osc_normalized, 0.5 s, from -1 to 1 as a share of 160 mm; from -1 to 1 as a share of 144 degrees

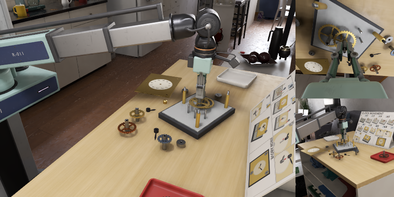R 784 268 95, 0 0 -100, 18 -98 0, 11. Base. Camera 996 -444 489, -44 75 -50, 87 50 -1

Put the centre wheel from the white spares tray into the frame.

[0.001, 0.000, -0.048, 0.000, 0.000, 0.000, 1.00, 0.000, 0.000, 0.000]
